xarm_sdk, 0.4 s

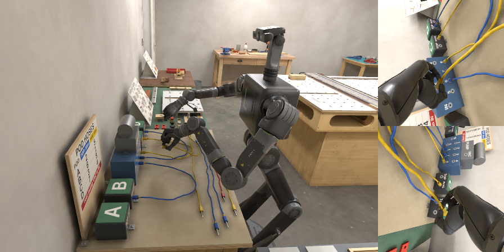R 474 -397 113, 60 -28 -75, 44 90 2, 1, tips 19 36 105, 18 58 108, 7 45 63, -10 43 56, -22 42 50. L 483 15 135, 61 31 -73, -41 91 4, 2, tips 18 -35 106, 19 -59 107, 6 -45 62, -10 -44 56, -22 -42 51. Base. Camera 483 1093 784, -10 -90 -43, -99 9 5
right.set_servo_cartesian([474.3, -397.3, 113.4, 178.6, 41.6, 153.0])
right.set_gripper_position(6)
right.move_thumb(19.2, 35.8, 104.7)
right.move_index(18.3, 58.1, 107.7)
right.move_middle(6.6, 44.9, 62.7)
right.move_ring(-10.0, 43.2, 55.8)
right.move_little(-21.6, 42.3, 50.3)
left.set_servo_cartesian([483.1, 14.5, 134.9, 176.5, 43.1, -158.3])
left.set_gripper_position(14)
left.move_thumb(18.5, -35.4, 105.6)
left.move_index(18.6, -59.1, 107.3)
left.move_middle(6.3, -45.0, 62.2)
left.move_ring(-10.2, -43.6, 55.6)
left.move_little(-21.8, -41.7, 50.6)
base.move(0.0, 0.0, 0.0)

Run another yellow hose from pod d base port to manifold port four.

right.set_servo_cartesian([527.7, -408.0, 72.0, 175.1, 37.0, 170.2])
right.set_gripper_position(0)
right.move_thumb(22.2, 58.2, 90.2)
right.move_index(23.9, 36.0, 90.9)
right.move_middle(6.6, 44.8, 62.7)
right.move_ring(-10.5, 42.8, 55.5)
right.move_little(-21.8, 42.5, 49.5)
left.set_servo_cartesian([538.6, -75.3, 117.2, 178.8, 37.7, -176.7])
left.set_gripper_position(0)
left.move_thumb(20.3, -57.3, 91.7)
left.move_index(23.3, -36.9, 90.2)
left.move_middle(6.3, -45.8, 62.3)
left.move_ring(-10.4, -43.7, 55.5)
left.move_little(-21.4, -41.6, 50.7)
base.move(-0.1, 0.0, 0.0)
